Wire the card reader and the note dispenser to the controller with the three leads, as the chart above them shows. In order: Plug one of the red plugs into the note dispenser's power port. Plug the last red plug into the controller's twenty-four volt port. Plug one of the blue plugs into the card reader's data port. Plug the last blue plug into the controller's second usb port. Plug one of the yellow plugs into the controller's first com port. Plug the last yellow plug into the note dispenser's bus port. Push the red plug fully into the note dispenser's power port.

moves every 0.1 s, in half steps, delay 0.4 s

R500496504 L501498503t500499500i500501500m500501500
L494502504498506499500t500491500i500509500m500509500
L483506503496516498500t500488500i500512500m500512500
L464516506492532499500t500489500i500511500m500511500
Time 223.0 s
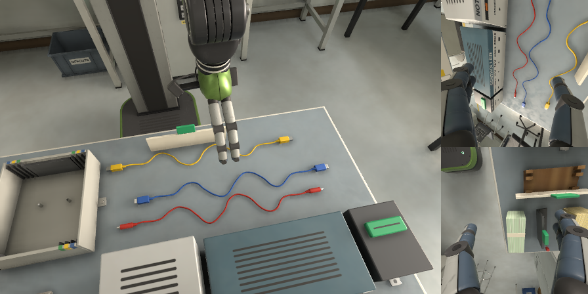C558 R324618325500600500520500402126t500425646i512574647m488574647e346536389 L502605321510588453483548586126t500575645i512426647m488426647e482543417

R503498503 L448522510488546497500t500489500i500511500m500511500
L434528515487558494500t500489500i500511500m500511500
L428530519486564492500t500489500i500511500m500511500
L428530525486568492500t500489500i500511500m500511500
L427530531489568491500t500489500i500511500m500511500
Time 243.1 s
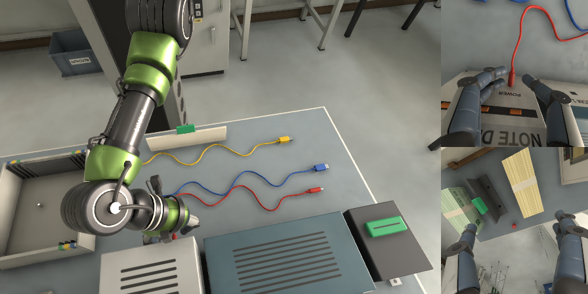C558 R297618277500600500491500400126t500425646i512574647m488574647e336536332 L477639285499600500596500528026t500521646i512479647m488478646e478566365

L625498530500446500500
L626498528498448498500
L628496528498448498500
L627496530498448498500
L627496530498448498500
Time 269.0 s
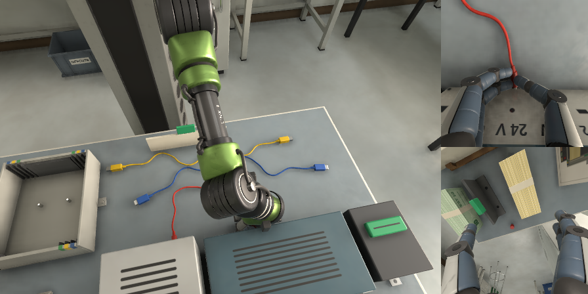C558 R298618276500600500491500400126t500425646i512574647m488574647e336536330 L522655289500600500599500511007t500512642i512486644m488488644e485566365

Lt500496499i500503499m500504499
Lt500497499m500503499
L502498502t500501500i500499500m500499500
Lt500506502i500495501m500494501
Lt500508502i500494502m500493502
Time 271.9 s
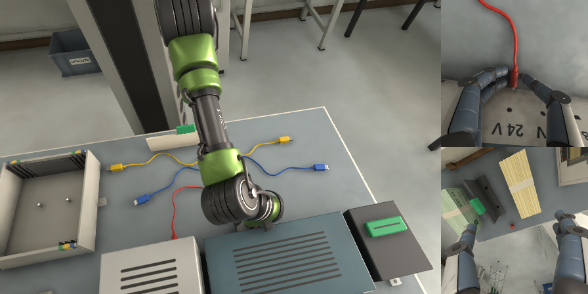C558 R298618275500600500491500400126t500425646i512574647m488574647e336536330 L522655289500600500597500525023t500520645i512480646m488481646e486565362

hold
Lt500496500i500504500
L500502502t500496500i500504500m500505500
Lt500496500i500504500
Lt500496500i500504500m500504500
Lt500496500i500504500m500505500
Lt500501500i500504500m500502500
L499490504t500499500i500501500m500501500
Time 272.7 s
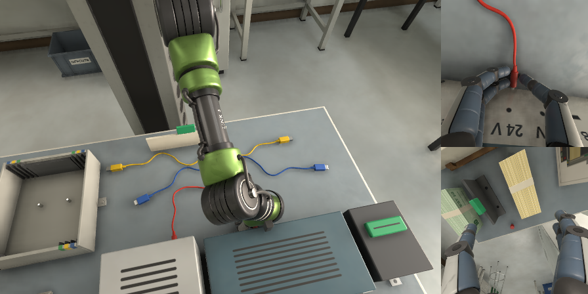C558 R298618275500600500491500400126t500425646i512574647m488574647e336536330 L522655289500600500597500525013t500516645i512485646m488486646e486565362

L499472506500502502500t500492497i500505498m500506498
L498444518500504502500t500483492i500510495m500511495
L493420541502506500500t500479489i500515493m500516492
L492428549502508500500t500481490
L491460537502510500500t500482491i500516493m500516493
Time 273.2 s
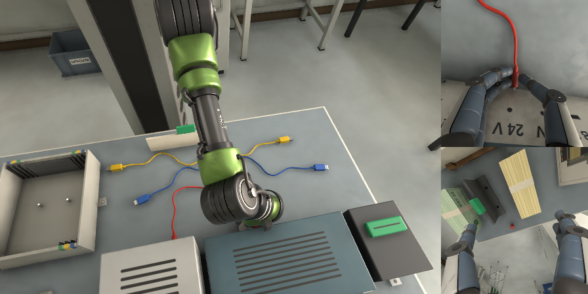C558 R298618275500600500491500400126t500425646i512574647m488574647e336536330 L522654290500600500597500525008t500514645i512488647m488489647e485566363

L497494508502508500500
L503512478504506501500t500485493i500514494m500514494
L506512467502504500500t500489495i500511495m500511495
hold
L503502492
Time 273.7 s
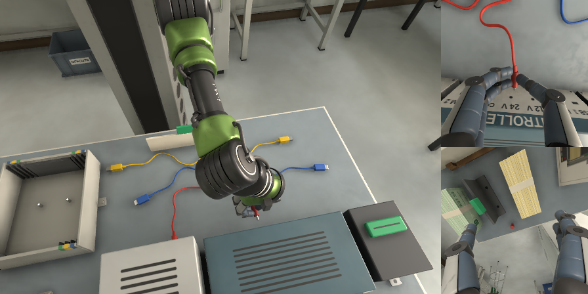C558 R298618276500600500491500400126t500425646i512574647m488574647e336536330 L520642296500600501598500519004t500511644i512489646m488490646e483567374

hold
hold
hold
hold
hold
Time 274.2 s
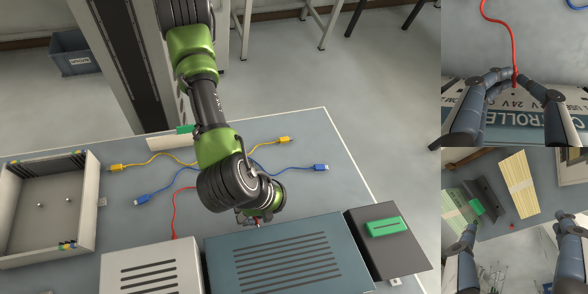C558 R298618275500600501491501400126t500425646i512574647m488574647e336536330 L521644292500600502599500517005t500511644i512489646m488490646e484567369

hold
hold
L502498500500506500500
L502498496500510500500
L503500492500512500500
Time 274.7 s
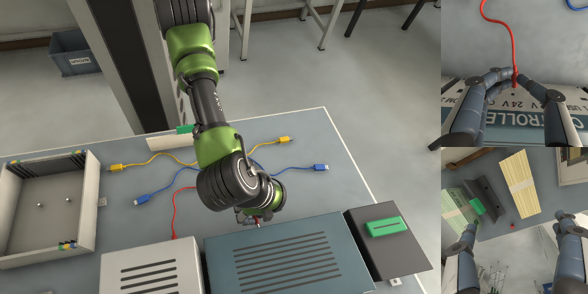C558 R298618275500600500491500400126t500425646i512574647m488574647e336536330 L521644292500600502599500517005t500511644i512489646m488490646e484567369

L501500490500510500500
L502500488
L504500486
L504500484
L504500486
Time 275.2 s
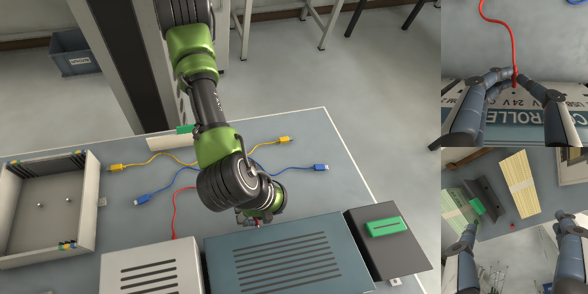C558 R298618276500600500491500400126t500425646i512574647m488574647e336536330 L521644291500600502599500511005t500511644i512489646m488490646e484566369

L504500486t500488495i500512495m500512494
L504500484t500486494i500513494m500514494
L504498482t500484493i500515493m500515493
L505498480t500483493m500516493
hold
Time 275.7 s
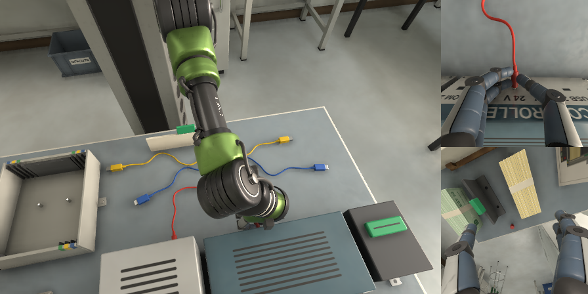C558 R298618276500600500491500400126t500425646i512574647m488574647e336536330 L522644288500600503599500510005t500511644i512489646m488490646e484566366

Lt500483492i500515493
hold
hold
hold
L503500492
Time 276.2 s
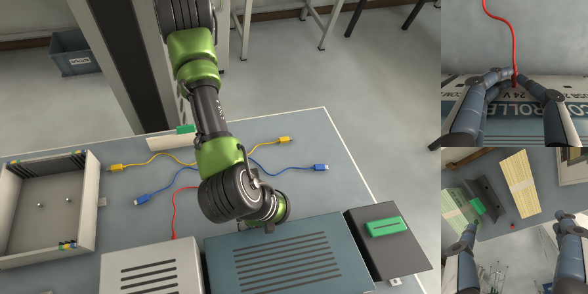C558 R298617276500600500491500400126t500425646i512574647m488574647e336536330 L522644287500600503599500510004t500511644i512489646m488490646e485566364

L502500496
L502500502
L499500504
L499500504
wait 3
Lt500486494i500514494m500514494
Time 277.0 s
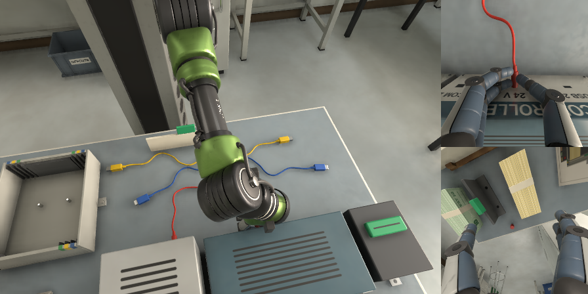C558 R298618275500600500491500400126t500425646i512574647m488574647e336536330 L522644287500600502599500510004t500511644i512490646m488490646e485566365

Lt500490496i500511495m500511495
hold
Lt500488495m500512495
Lt500486494i500513494m500514494
Lt500488495i500510495m500511495
Lt500496499i500503499m500504499
Lt500501500i500499500m500499500
Lt500502500i500498500m500498500
Lt500503500i500497500m500497500
L502500502t500504500i500496500m500496500
Lt500508500i500493500m500492500
Li500493500
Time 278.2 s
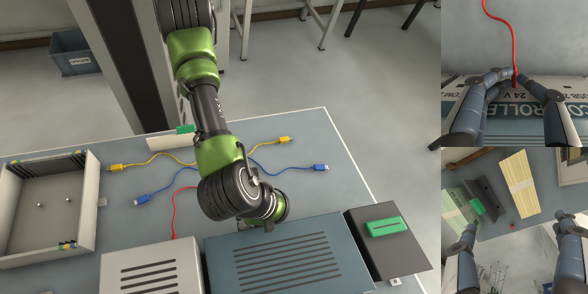C558 R298618275500600500491500400126t500425646i512574647m488574647e336536330 L522644287500600502599500510007t500513645i512489646m488489646e485566365

Lt500505501i500495501
hold
hold
hold
L501496504
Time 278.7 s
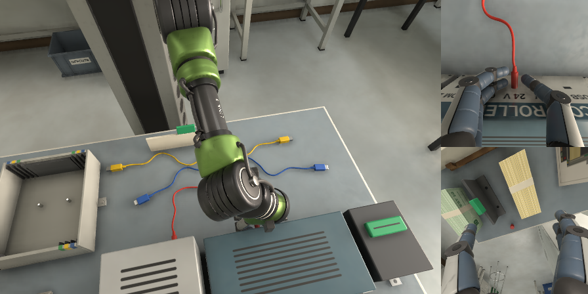C558 R298618275500600500491500400126t500425646i512574647m488574647e336536330 L522644287500600502599500510023t500521645i512481646m488481646e485566366

L501482510500498500500
L501470522500494500500
L511466538500478500500
L523472555500460500500
L536480563500444500500
L544488566500436500500
L555494561500434500500
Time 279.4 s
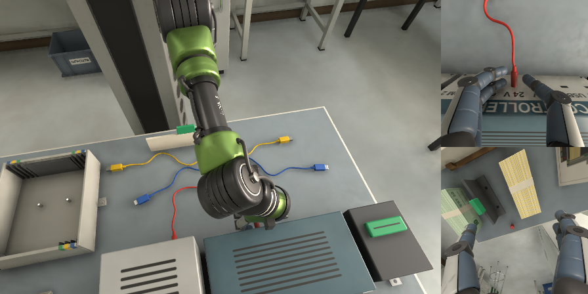C558 R298618275500600500491500400126t500425646i512574647m488574647e336536330 L522641289500600502599500512025t500522646i512480647m488480646e484566369

L565496559500434500500
L575498556500434500500
L582498555500434498500
L586498553500434498500
L586500553500434498500
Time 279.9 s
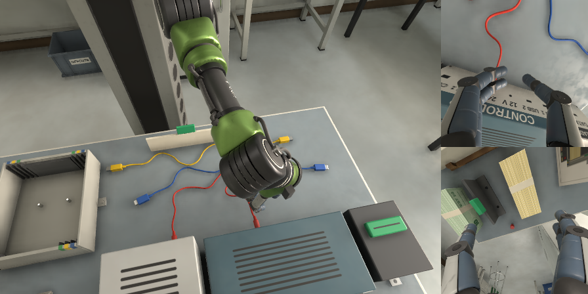C558 R298618276500600500491500400126t500425646i512574647m488574647e336536330 L529638301499600501587500549025t500522646i512480647m488480646e484567372

L588498554500434500500
L586500553502434500500
L586502551502434500500
L582506549502434498500
L575520546500436498500
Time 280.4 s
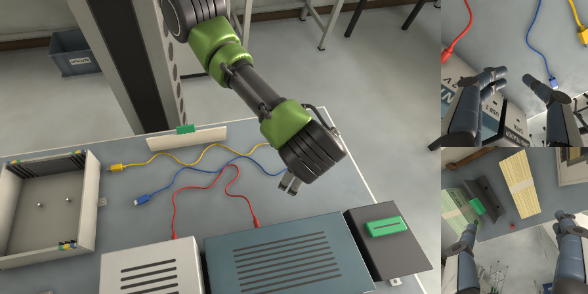C558 R298618275500600500491500400126t500425646i512574647m488574647e336536330 L549638314499600500548500587025t500522646i512480647m488480646e492566367

L565532541500440498500
L549536530500452498500
L532530520500466498500
L517518512500482500500
L505508507500492500500
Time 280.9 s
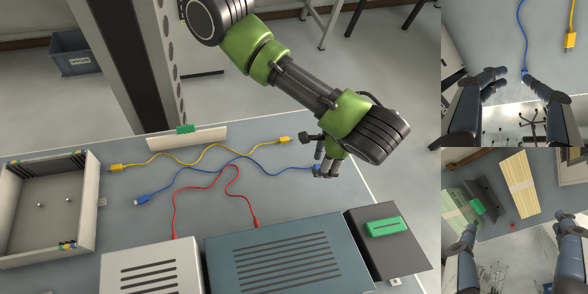C558 R298618275500600500491500400126t500425646i512574647m488574647e336536330 L565639323499600500505500600025t500522646i512480647m488480646e502563362

hold
hold
hold
hold
hold
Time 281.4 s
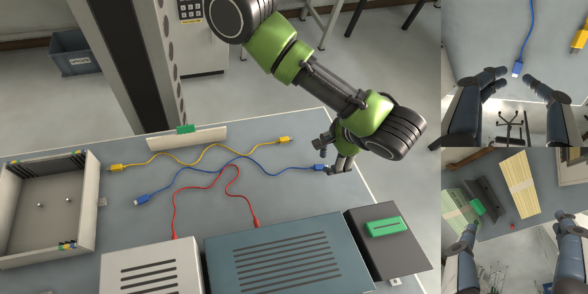C558 R298617275500600500491500400126t500425646i512574647m488574647e336536330 L572645328500600500480500598025t500522646i512480647m488480646e511559359

L499504504500504500500t500501500i500499500m500498500
L497508506500510500500
L495516507500518500500
L493522507500522500500i500499500
L493530509500524500500
L493534509500522500500
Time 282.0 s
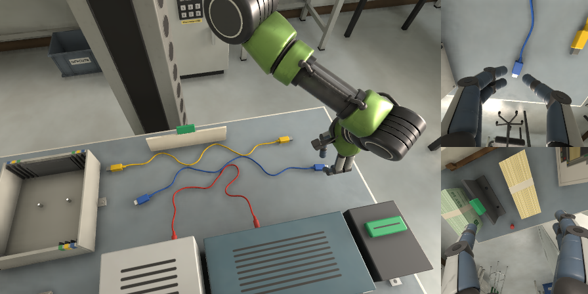C558 R298618275500600500491500400126t500425646i512574647m488574647e336536330 L572645328500600500481500598025t500522646i512480647m488480646e511559359

L495536507500516498500
L498534504
L498522502
hold
L500502502498500500500
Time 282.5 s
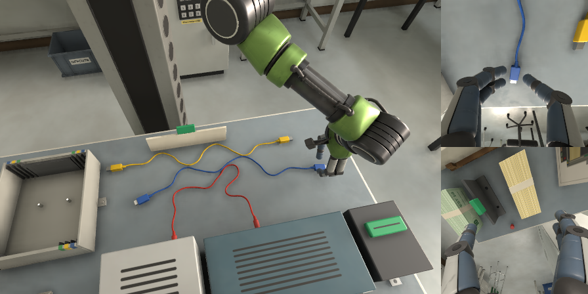C558 R298618275500600500491500400126t500425646i512574647m488574647e336536330 L571652329499600500497500600027t500523646i512479647m488478646e509560360

hold
hold
hold
hold
Lt500495500i500505500m500504500
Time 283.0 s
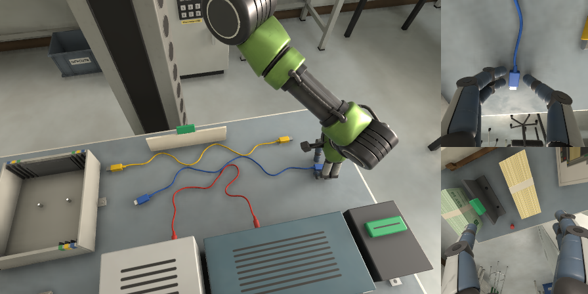C558 R298618275500600500491500400126t500425646i512574647m488574647e336536330 L571655329500600500500500600027t500523646i512479647m488478646e510560359

hold
Lt500495500i500505500m500504500
Lt500495500i500505500m500504500
Lt500495500i500505500m500504500
Lt500495500i500505500m500504500
Lt500499500i500501500m500501500
Lt500493497i500505498m500504498
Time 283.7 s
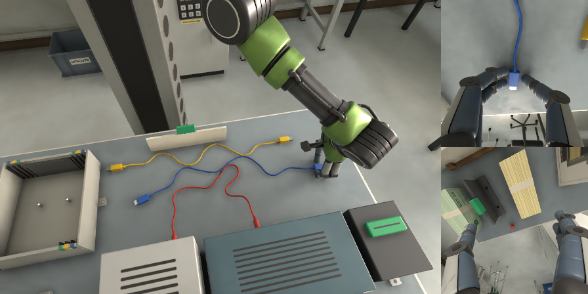C558 R298618275500600500491500400126t500425646i512574647m488574647e336536330 L571655329500600500500500600020t500519646i512483647m488482646e510560359

L500496502500504500500t500486494i500510496m500509497
L500482502500514500500t500481491i500514494m500513495
L502466498498528500500i500514494
L505454491498542500500i500515494m500514495
L508452483498552502500
L513454477498558500500t500484494
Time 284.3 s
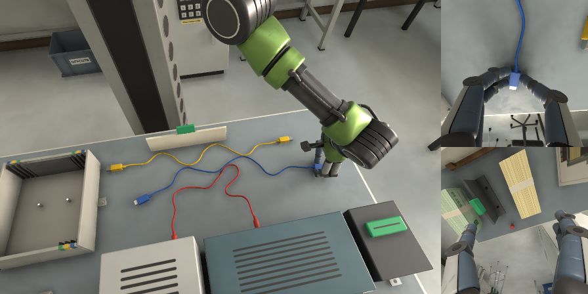C558 R298618275500600500491500400126t500425646i512574647m488574647e336536330 L571655329500600500500500600014t500516645i512486647m488484646e510560359

L515458474498562500500
L518462470498564500500
L518470470498564502500
L520480468498564502500
L520490470498564500500
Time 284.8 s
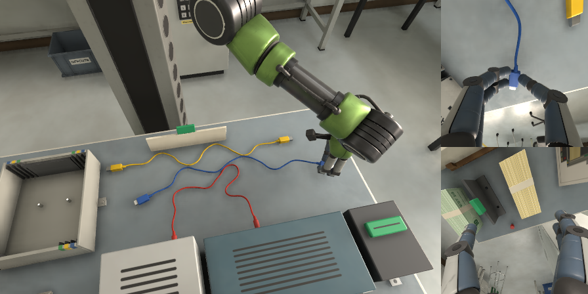C558 R298618276500600500491500400126t500425646i512574647m488574647e336536330 L572646326500600499535501594012t500515645i512486647m488485646e503563363

L518496470498564500500
L516502466498562500500
L517506460498558502500
L516510454498552502500
L515512447498546500500
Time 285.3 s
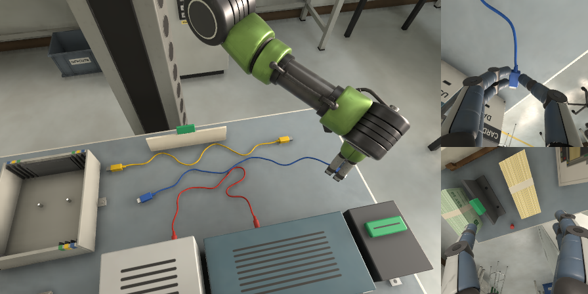C558 R298618275500600500491500400126t500425646i512574647m488574647e336536330 L576641319498600498572503569012t500515645i512486647m488485646e502563364

L513512447498540500500
L510512451498532500500
L507508465498522500500
L505504480500512500500
L501500494
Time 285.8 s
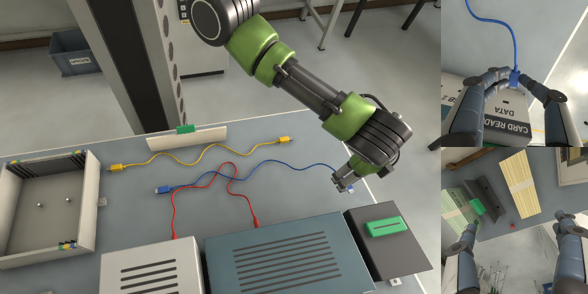C558 R298618275500600500491500400126t500425646i512574647m488574647e336536330 L580643309496600499595504530012t500515645i512486647m488485646e505561360

hold
L500498502498500500500
hold
hold
hold
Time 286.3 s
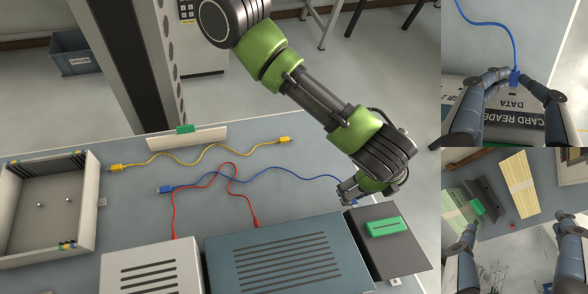C558 R298618275500600500491500400126t500425646i512574647m488574647e336536330 L581644302496600500598504517012t500515645i512486647m488485646e507560357

L500498498500496500500
L501498494500494500500
L501496490500492502500
L501498490500494502500
L502498488
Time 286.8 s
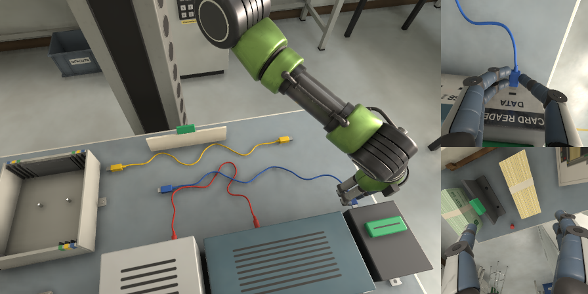C558 R298618275500600500491500400126t500425646i512574647m488574647e336536330 L581644302496600499598504517012t500515645i512486647m488485646e507560357

L502498486
L504496484
L502498486
L502498486
L502498484
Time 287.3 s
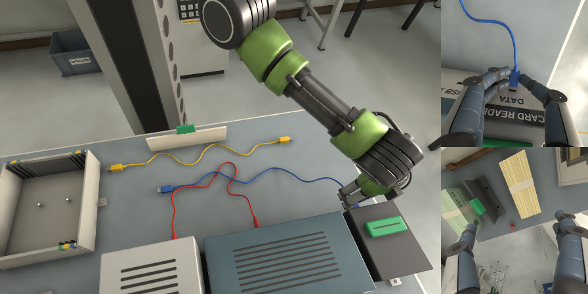C558 R298618275500600500491500400126t500425646i512574647m488574647e336536330 L582644300495600499598505522012t500515645i512486647m488485646e509558354

L504498482
L505498480t500485493i500516493
hold
Lt500483492i500514494m500513495
L504498484
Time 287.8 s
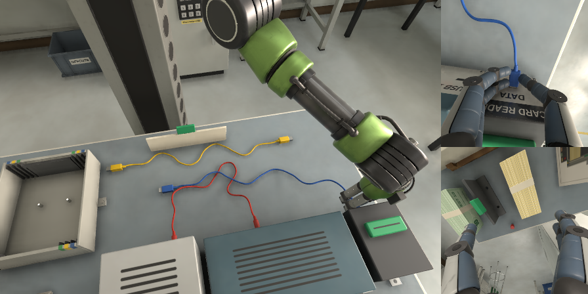C558 R298617276500600500491500400126t500425646i512574647m488574647e336536330 L582644298495600500597505522012t500515645i512486647m488485646e511557352

hold
hold
L504498482
L505498480
L505498476
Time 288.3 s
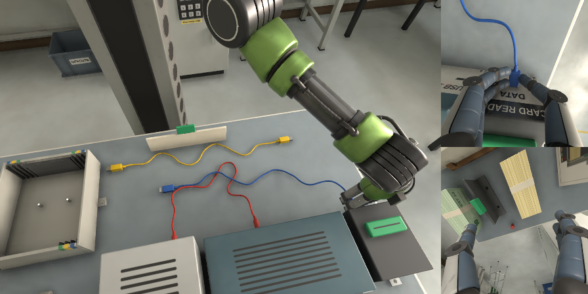C558 R298617276500600500491500400126t500425646i512574647m488574647e336535330 L582644298495600499598505520012t500515644i512486647m488485646e511557352

hold
L505496476
hold
hold
hold
hold
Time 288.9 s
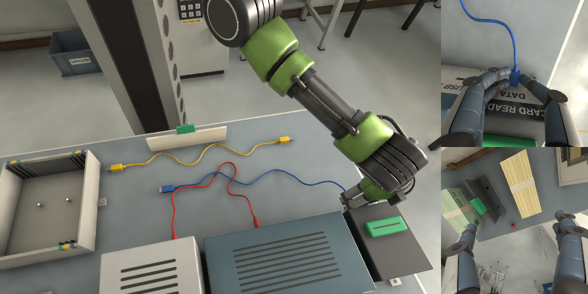C558 R298617276500600500491500400126t500425646i512574647m488574647e336535330 L582644298495600498598506520012t500515644i512486647m488485646e511557352

L504496484
L501496492
L500498500
L499498504
L499498506
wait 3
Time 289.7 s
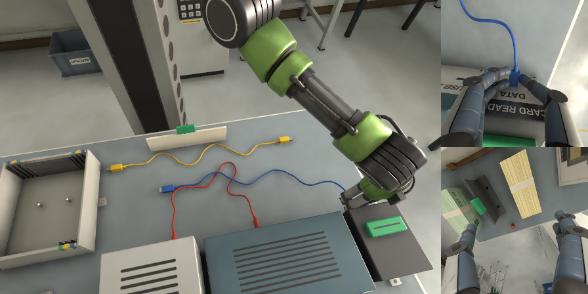C558 R298617276500600500491500400126t500425646i512574647m488574647e336535330 L582644298495600498598505520012t500515644i512486647m488485646e510558353

hold
hold
L498498504504498501500
L499498506
hold
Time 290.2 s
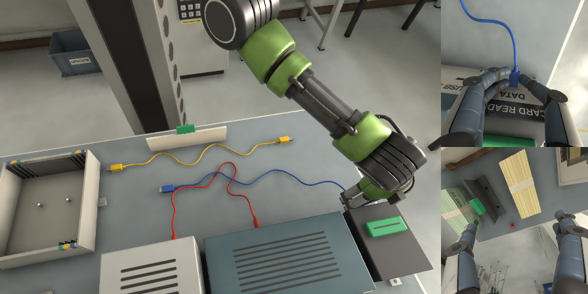C558 R298618275500600500491500400126t500425646i512574647m488574647e336536330 L582644298495600498598505521012t500515644i512486647m488485646e510558353

hold
L499498506t500487495i500511496m500510496
Lt500496499i500504499m500504499
Lt500501500i500499500m500499500
Lt500502500i500498500m500498500
Lt500503500i500497500m500497500
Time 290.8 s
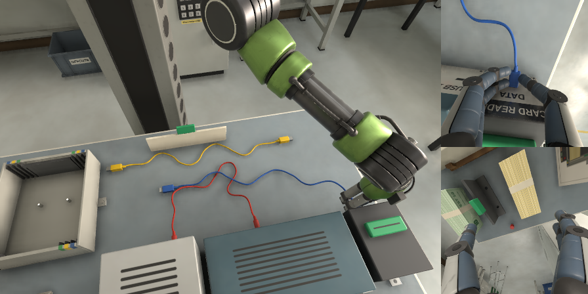C558 R298618275500600500491500400126t500425646i512574647m488574647e336536330 L582644298495600499598505521012t500515644i512486647m488485646e510558353

Lt500504500i500496500m500497500
hold
Li500497500
Lm500499500
Lt500501501
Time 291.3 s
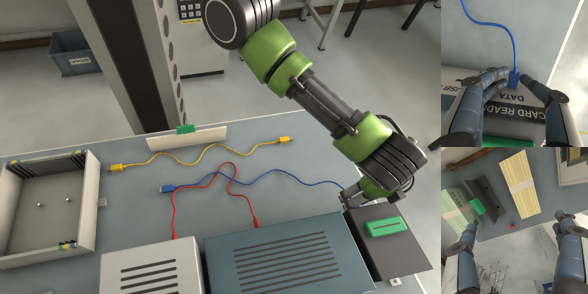C558 R298618275500600500491500400126t500425646i512574647m488574647e336536330 L582644299495600499598505522020t500518645i512482647m488481647e510558353

hold
Lt500501500
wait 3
L500500502497502496500
L498502504497504494500
L498504504495506491500
L498504504495506491500
hold
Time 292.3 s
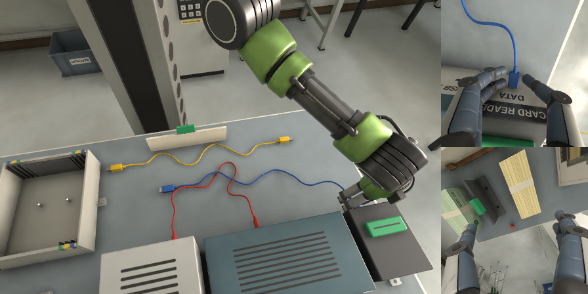C558 R298618275500600500491500400126t500425646i512574647m488574647e336536330 L582644299495600499598505521025t500522645i512479647m488480647e510558353

hold
hold
L500500502500502500500
hold
Lt500496501i500506500m500505500
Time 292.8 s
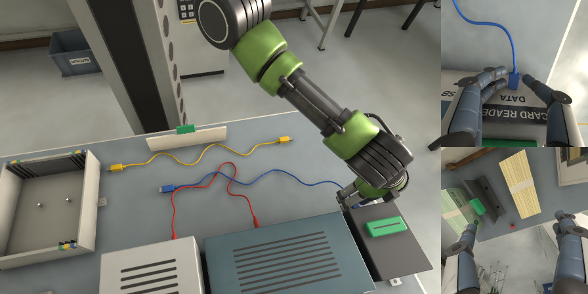C558 R298618275500600500491500400126t500425646i512574647m488574647e336536330 L582645299500600496598500518025t500522645i512479647m488480647e507560356

hold
Lt500496500i500506499m500505500
Lt500494500i500507500m500505500
Lt500494500m500506500
Lt500499499i500501499m500502499
L500498502t500493496i500506496m500506497
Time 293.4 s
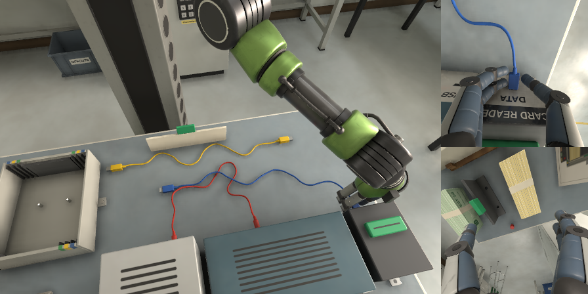C558 R298618275500600500491500400126t500425646i512574647m488574647e336536330 L582645299500600496599500517018t500519646i512484647m488483647e507560356

Lt500486493i500511494m500511495
Lt500482492i500514494m500515494
hold
hold
hold
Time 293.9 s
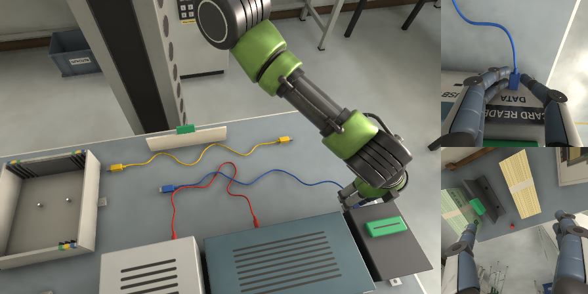C558 R298618275500600500491500400126t500425646i512574647m488574647e336536330 L582645299500600496599500517014t500517646i512486647m488485647e507560356

hold
hold
L502498498
hold
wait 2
L503496494
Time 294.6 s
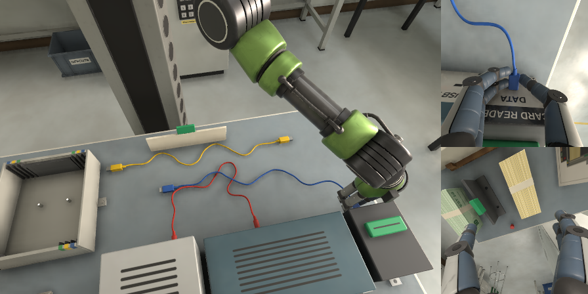C558 R298618275500600500491500400126t500425646i512574647m488574647e336536330 L582645299500600496599500517012t500515645i512486646m488485647e507560356

L503496492
L503496490
L504496488
L504496486
L504496486
L504496486
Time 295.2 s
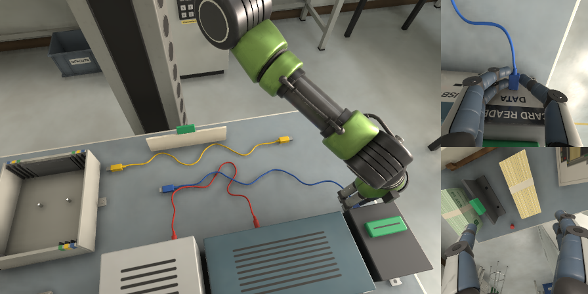C558 R298618276500600500491500400126t500425646i512574647m488574647e336536330 L582645299500600497599500517012t500515644i512486646m488485647e507559355

hold
hold
hold
hold
L503496492
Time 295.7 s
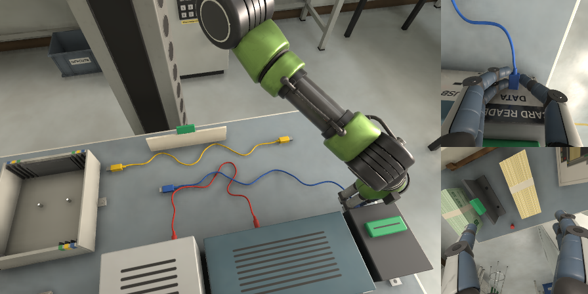C558 R298617276500600500491500400126t500425646i512574647m488574647e336536330 L582645298500600497599500517012t500515645i512486646m488485646e508559354

L502496498
L501496504
L499496506
L499496506
hold
hold
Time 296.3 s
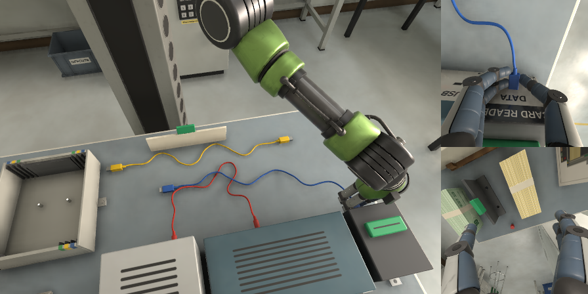C558 R298617276500600500491500400126t500425646i512574647m488574647e336536330 L582645298500600497599500517012t500515645i512486646m488485646e508559354

hold
hold
Lt500492497i500507497m500508497
Lt500501500i500501500m500501500
Lt500502500i500498500m500499500
Lt500503500i500497500m500497500
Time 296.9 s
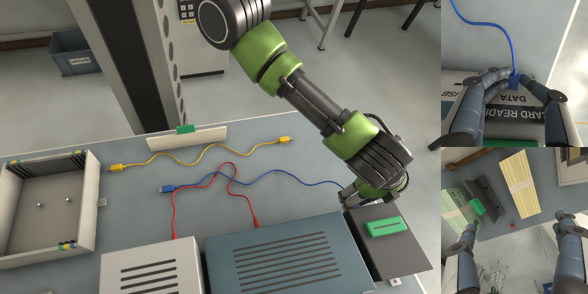C558 R298618275500600500491500400126t500425646i512574647m488574647e336536330 L582645299500600496599500517012t500515645i512486646m488485647e507560356

Lt500503500i500496500m500496500
Lt500507500i500493500m500493499
hold
Li500495500m500496500
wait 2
Lt500501501
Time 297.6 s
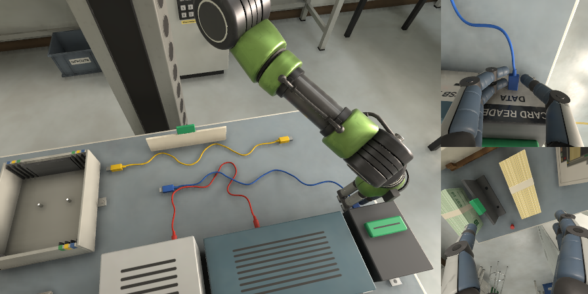C558 R298618276500600500491500400126t500425646i512574647m488574647e336536330 L582645299500600496599500517024t500521645i512480647m488479647e507560356

hold
L497490508
L494474515500502500500
L476462531500512500500
L447462550500530500500
L414470556500546500500
L391480550502554500500
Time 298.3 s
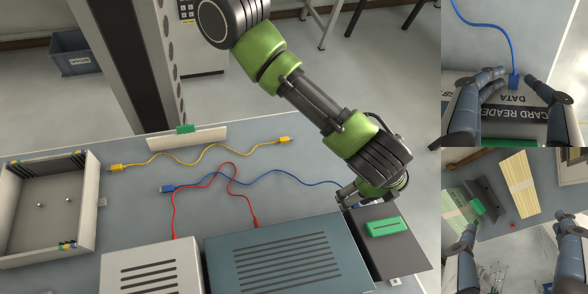C558 R298618275500600500491500400126t500425646i512574647m488574647e336536330 L582644299500600496599500517031t500525646i512477647m488476647e506561357

L376488537502554500500
L370496524502552500500
L369498513500550500500
L370500509500548500500
L370500507500546502500
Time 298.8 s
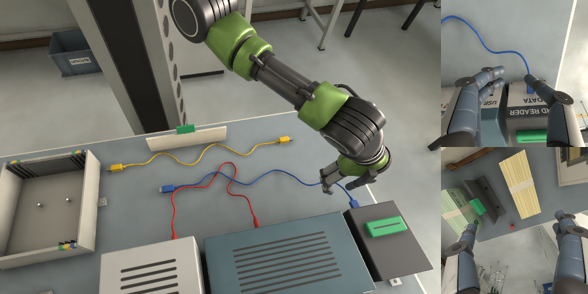C558 R298617276500600500491500400126t500425646i512574647m488574647e336536330 L567638309500600497600500490031t500525646i512477647m488476647e488567375

L370500509500546502500
L370500509500546502500
L368500509500548500500
L368502507500546500500
L368502507500546502500
